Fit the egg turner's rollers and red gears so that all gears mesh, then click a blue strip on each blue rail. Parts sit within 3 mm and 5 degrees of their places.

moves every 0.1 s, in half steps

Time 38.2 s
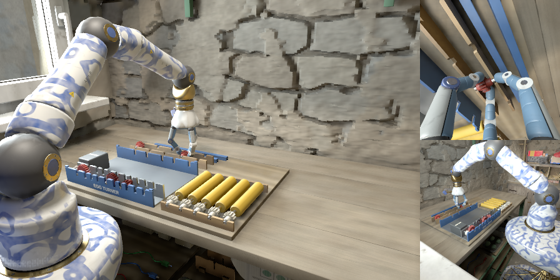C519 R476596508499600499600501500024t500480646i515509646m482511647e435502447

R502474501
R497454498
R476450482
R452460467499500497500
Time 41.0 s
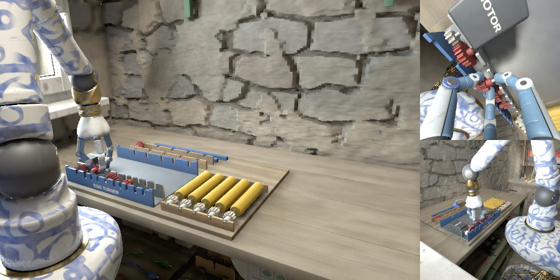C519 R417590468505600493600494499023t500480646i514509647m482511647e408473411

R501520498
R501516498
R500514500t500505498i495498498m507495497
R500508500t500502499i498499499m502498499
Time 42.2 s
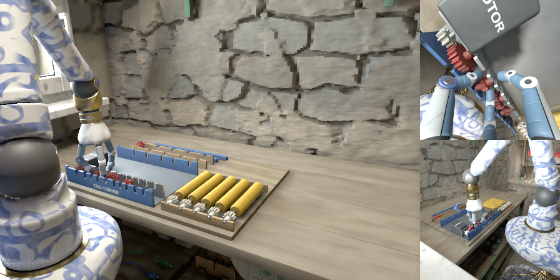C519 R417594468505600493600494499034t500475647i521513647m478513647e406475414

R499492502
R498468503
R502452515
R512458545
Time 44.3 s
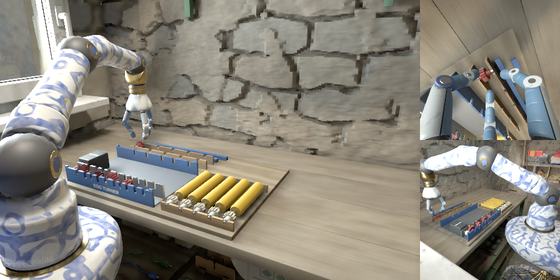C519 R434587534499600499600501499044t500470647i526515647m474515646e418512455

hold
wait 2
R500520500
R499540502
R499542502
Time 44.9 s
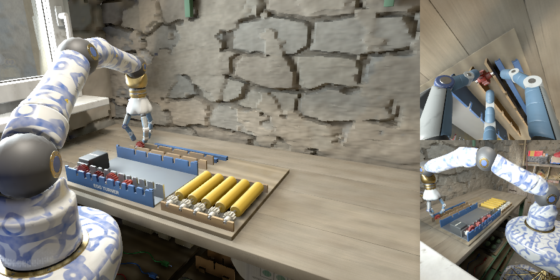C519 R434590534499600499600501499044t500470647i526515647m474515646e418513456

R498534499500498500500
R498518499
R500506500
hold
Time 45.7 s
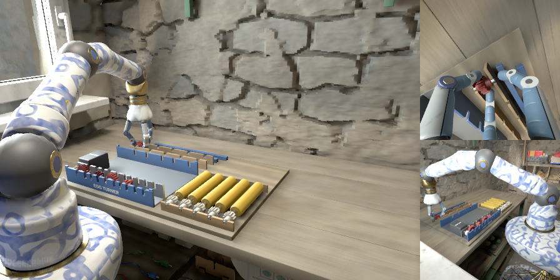C519 R433596534499600499600501499036t500475647i521512647m477514647e418514456

Rt500503500i495497500m504497500
Rt500500499i495497500m499500500
Rt500499500i495497500
Ri495497500
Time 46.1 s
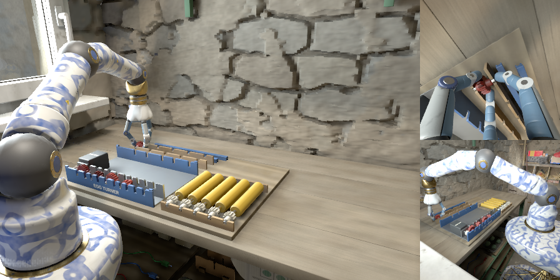C519 R433596534499600499600501499032t500475647i516509647m477514647e418514456

Ri495497500
Ri495497500
Rt500503499i497498498m503498499
Rt500507498i493496496m507496498
Rt500505498i495497496m506497498
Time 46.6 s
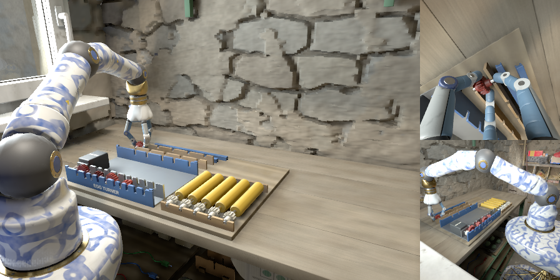C519 R434596534499600499600501499028t500476647i513507647m477514647e418514456

Rt500505498i494496496m506496498
Rt500505498i493496496m506495497
Ri492495496m507495497
hold
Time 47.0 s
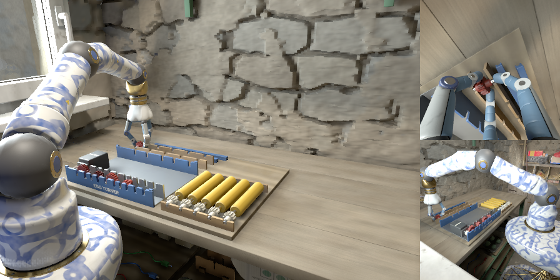C519 R434596534499600499600501499027t500477646i513508646m478514646e418514457

Rt500505498
R500498500
R502492501
R502470501
R501450494
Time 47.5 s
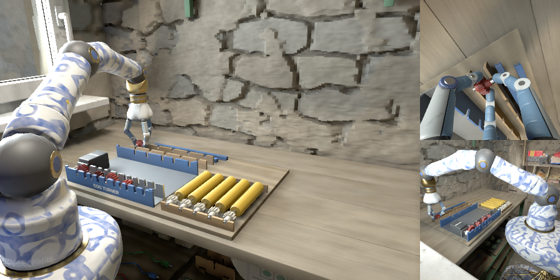C519 R434593534499600499600501499027t500476646i512507646m478513646e418514456

R507446469498500499500
R511456441497500498500i493497497
R515474415498500496500t500506498i493496497m508495497
R520492401498500496500t500507497i492496496m509494496e480422438
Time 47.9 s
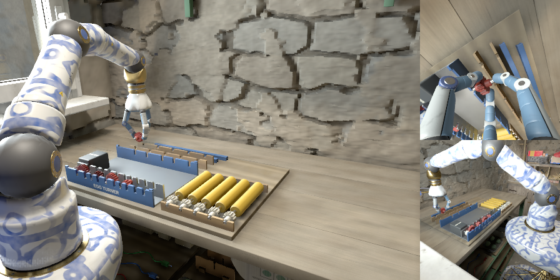C519 R436584522500600499600500500027t500476646i512507646m478513646e416499447

R523498396495500497500t500508497i491495495m510494496
R521500395495500497500i490494495
R521500395496500495500m511493495
R521498395i491495495
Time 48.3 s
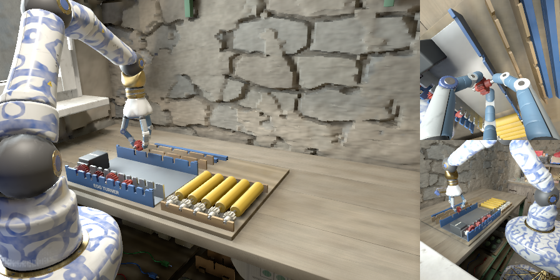C519 R441584499503600497600497499026t500477646i512507646m478513646e414485433

R520500397496500495500
R522500398
R520500397495502497500
R521500395495502497500
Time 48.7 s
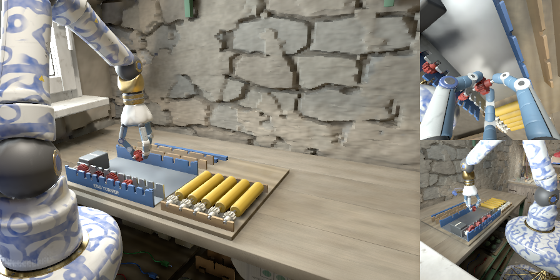C519 R446584477506600496600494499026t500477646i512507646m478513646e415476417

R523500396496500495500
R522498398496500495500
R518500407496500495500
R517504421
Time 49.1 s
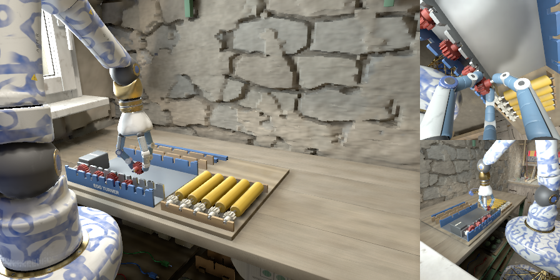C519 R450584454509599494600491499026t500477646i512507646m478513646e419470401

R513512449497500498500
R508516476
R501512494t500507498i493496497m509495497
Rt500506498i495497497m507496497
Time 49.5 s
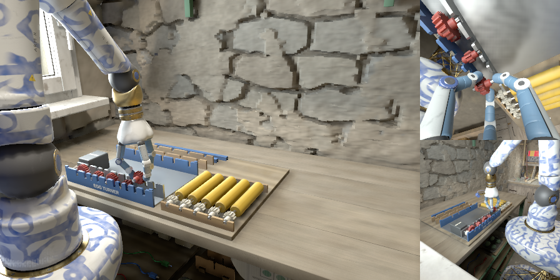C519 R452587447510599493600490499026t500477646i512507646m478513646e420469398

R500500500
Ri494497497m507495497
hold
hold
hold
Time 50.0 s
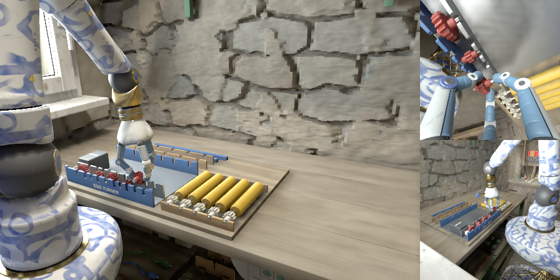C519 R452587447510599493599490499026t500477646i512507646m478513646e420469398

R501510503498502499500
R504520505497504501500
R502522504
R500520500
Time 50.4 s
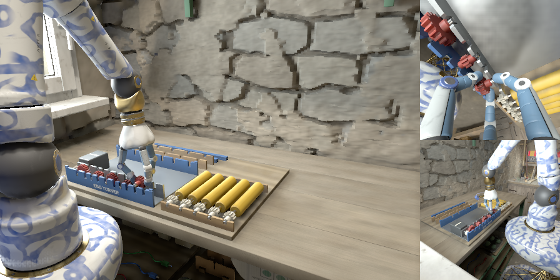C519 R452591448510599491599490498026t500477646i512507646m478513646e419470403

R501518498
R500514500t500504498i496498498m505496498
R500508500t500501499i499499499m502499499
R500504500t500499500i501500500m499500500
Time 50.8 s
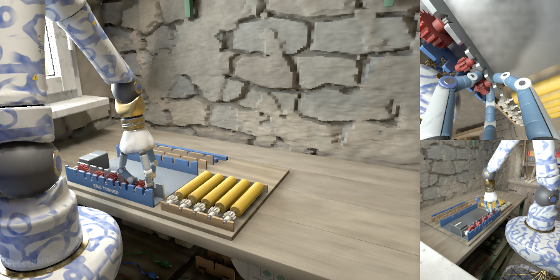C519 R452594448510599491599490498028t500476646i513507646m478514646e419471406

R500502500t500499500i501501500m499500500
Rt500498500i501501500m498501500
Rt500498500i502501500m498501500
Rt500496500i506503500m496502500
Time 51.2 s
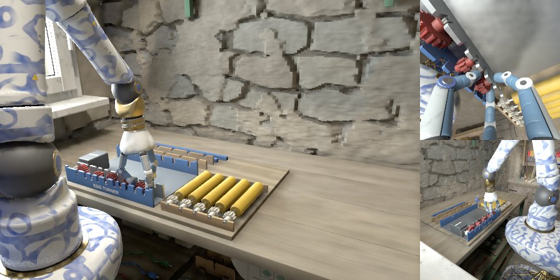C519 R452594448510599491599490498033t500473646i515508646m476515646e419471406

Rt500498500i510506500m497501500
Rm499500500
Ri506504500m501499500
hold
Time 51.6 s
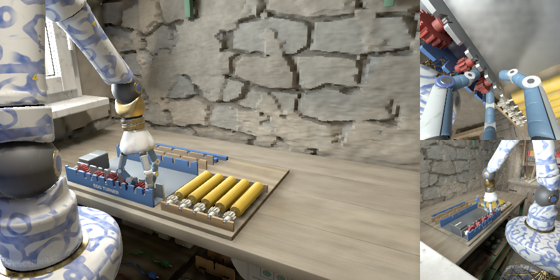C519 R452594448510599491599490498042t500472646i524514646m474515646e419471406

R500496500
R499474502
R504454500500502500500
R537460490506508506500
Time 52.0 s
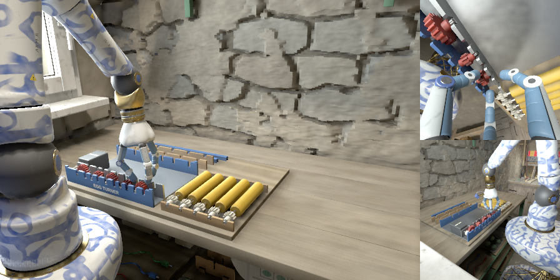C519 R453589448510599492599490497042t500472646i525515646m475515646e419470401

R574480480509514513500t500496500i503502500m497501500
R594494474509518515500t500492500i507504500m494503500
R600500473511518516500
R601502471511520516500
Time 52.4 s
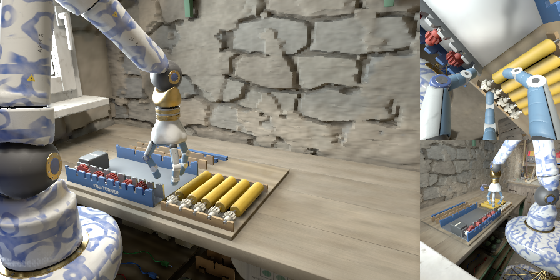C519 R474586443496600500598504483055t500464646i531518646m470518646e426471403

R601502471509520515500
R601502471509518515500
R601502471508518517500
R601504471508518517500
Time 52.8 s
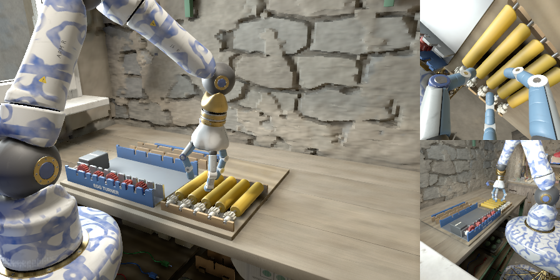C519 R496587437483598508593519469057t500464646i532519646m469518646e440477413

R601504471508518517500
R599504470507520519500e593556525
R598504472507520519500
R589506475507516516500
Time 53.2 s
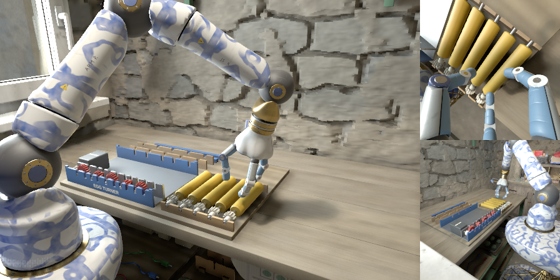C519 R518587431470594517584534458057t500464646i532519646m469518646e461489418

R572510479503514514500
R541518488502508508500
R513522499
R502514501500502500500
